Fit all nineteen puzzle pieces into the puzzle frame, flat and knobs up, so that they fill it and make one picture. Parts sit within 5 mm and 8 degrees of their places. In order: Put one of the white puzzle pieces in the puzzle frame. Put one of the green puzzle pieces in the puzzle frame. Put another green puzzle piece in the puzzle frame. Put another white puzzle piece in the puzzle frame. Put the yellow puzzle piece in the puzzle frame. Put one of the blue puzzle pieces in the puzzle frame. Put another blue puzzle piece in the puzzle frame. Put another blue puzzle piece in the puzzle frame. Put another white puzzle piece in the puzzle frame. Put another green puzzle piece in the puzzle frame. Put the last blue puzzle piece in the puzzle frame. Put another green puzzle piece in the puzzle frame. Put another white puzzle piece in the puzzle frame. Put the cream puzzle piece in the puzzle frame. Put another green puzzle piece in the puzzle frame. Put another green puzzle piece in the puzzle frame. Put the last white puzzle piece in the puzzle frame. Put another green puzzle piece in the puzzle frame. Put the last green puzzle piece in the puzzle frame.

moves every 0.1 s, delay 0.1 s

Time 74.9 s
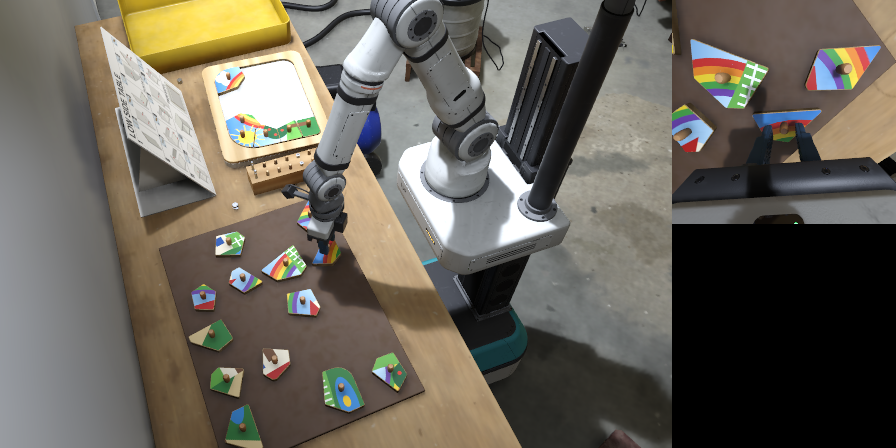C553 R489793461500600500534500594030e524650478

R500506501
R500502500
hold
hold
R500500500500500500470
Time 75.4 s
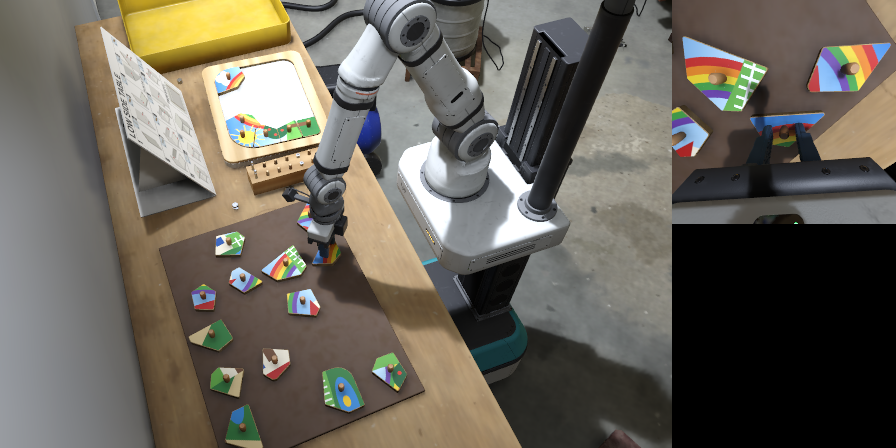C553 R489795461500600500534500594030e522650478

hold
hold
hold
hold
hold
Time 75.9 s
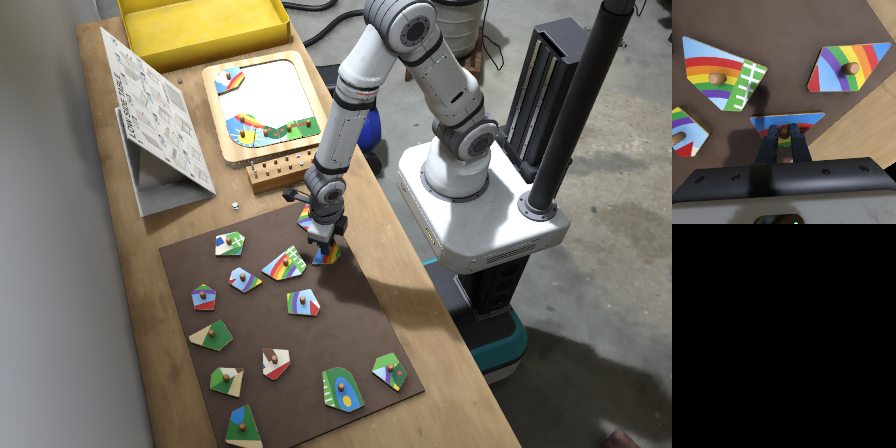C553 R489795461500600500534500594012e522651478

R500498500
R500492500
R500484500
R499475502500498500500
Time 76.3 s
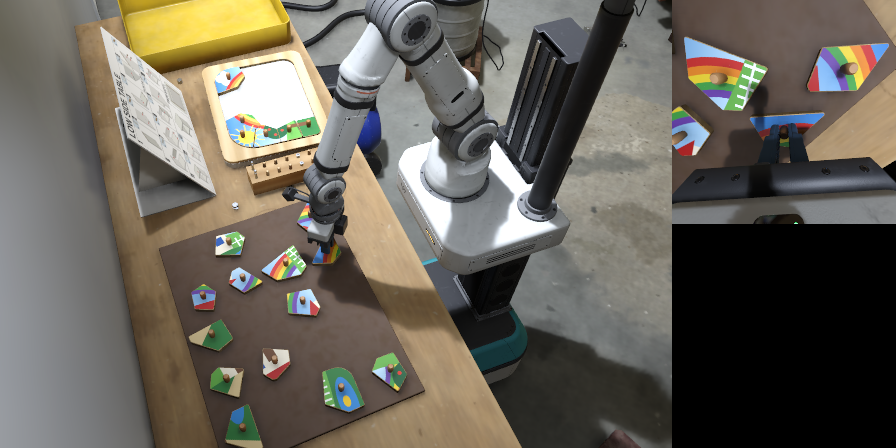C553 R489793461500600500534500594011e526649479

R498467505500497500500
R494462512500496500500
R489461520500494500500
R482469531501494500500
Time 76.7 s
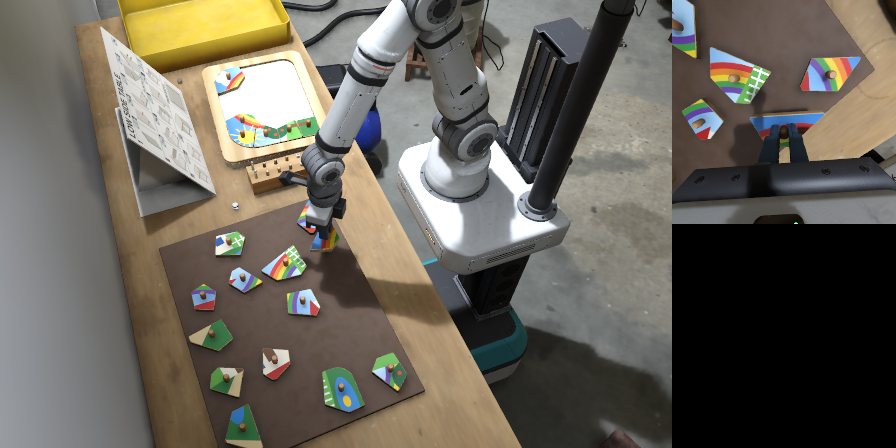C553 R487778464500600499529501596011e538642488

R476480540501494500500
R473491545500494500500
R473498546501494500500
R473501547501494500500
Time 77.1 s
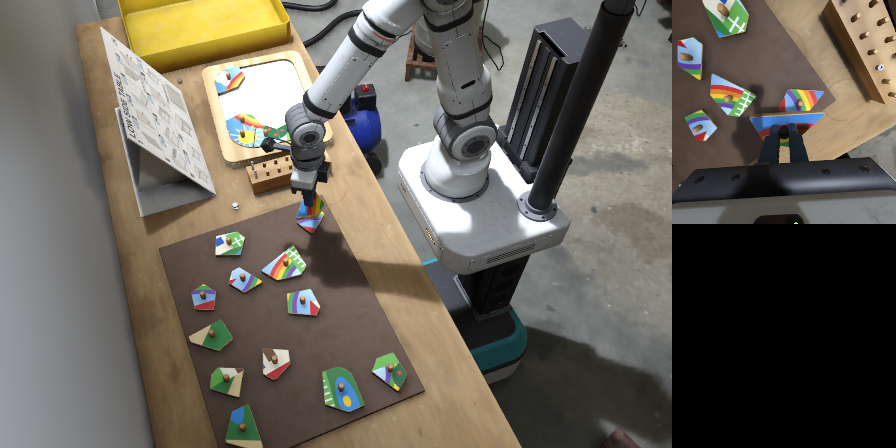C553 R477770482500600499520501598011e537642495

R472501547501494500500
R472501547501494500500
R473501546501494500500
R473501546501494501500
